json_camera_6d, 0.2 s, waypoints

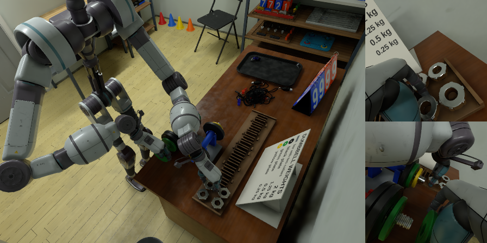R -111 161 1186, 17 55 82, 83 38 -42, 56, tips 21 6 153, 22 110 155, 8 55 79. L 133 301 1128, 10 66 74, -81 -38 44, 25, tips 18 -24 153, 28 -86 155, 9 -54 82. Base. Camera 1090, -9 -65 -75
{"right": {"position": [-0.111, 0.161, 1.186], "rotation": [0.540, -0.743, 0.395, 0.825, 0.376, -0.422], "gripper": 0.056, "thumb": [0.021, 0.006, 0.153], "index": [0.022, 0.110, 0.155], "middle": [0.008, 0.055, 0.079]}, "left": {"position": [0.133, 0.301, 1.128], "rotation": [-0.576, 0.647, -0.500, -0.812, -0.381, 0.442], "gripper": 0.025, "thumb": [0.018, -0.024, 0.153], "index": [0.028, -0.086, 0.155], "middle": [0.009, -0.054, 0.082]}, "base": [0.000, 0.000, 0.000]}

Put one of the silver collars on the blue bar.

{"right": {"position": [-0.111, 0.161, 1.184], "rotation": [0.540, -0.743, 0.395, 0.825, 0.376, -0.422], "gripper": 0.041, "thumb": [0.023, 0.047, 0.148], "index": [0.026, 0.069, 0.150], "middle": [0.008, 0.055, 0.079]}, "left": {"position": [0.131, 0.303, 1.131], "rotation": [-0.579, 0.646, -0.498, -0.811, -0.392, 0.435], "gripper": 0.011, "thumb": [0.028, -0.064, 0.141], "index": [0.029, -0.046, 0.140], "middle": [0.009, -0.055, 0.080]}, "base": [0.000, 0.000, 0.000]}
